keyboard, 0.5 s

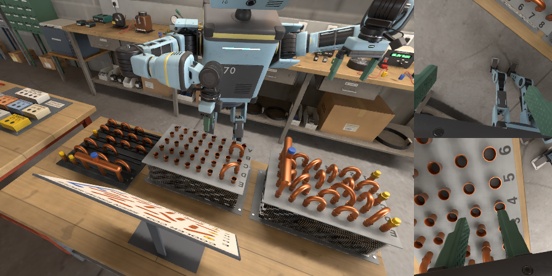R 28 470 594, 1 100 -1, 34 1 94, 36. L 508 265 637, 0 100 0, -100 0 -4, 110. Base. Camera 705, 3 67 74, 100 -5 0

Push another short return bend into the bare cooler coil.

R> a106 f11 w56
